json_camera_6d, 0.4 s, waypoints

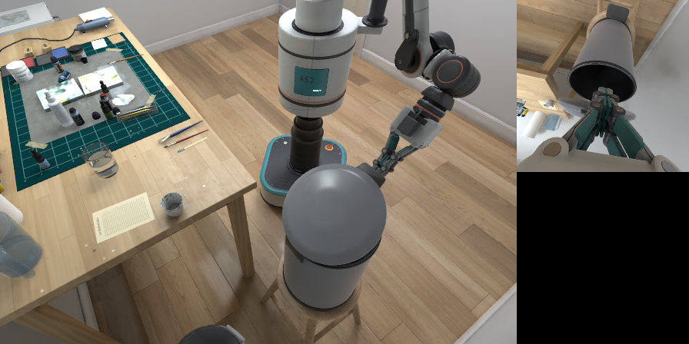R 298 -4 743, -47 78 42, 54 63 -56, 0. Camera 729, -5 -65 -76
{"arm": {"position": [0.298, -0.004, 0.743], "rotation": [0.700, 0.044, 0.713, 0.536, 0.627, -0.565], "gripper": 0.000}}

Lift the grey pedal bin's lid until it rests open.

{"arm": {"position": [0.249, -0.028, 0.671], "rotation": [0.755, -0.055, 0.653, 0.536, 0.626, -0.567], "gripper": 0.000}}
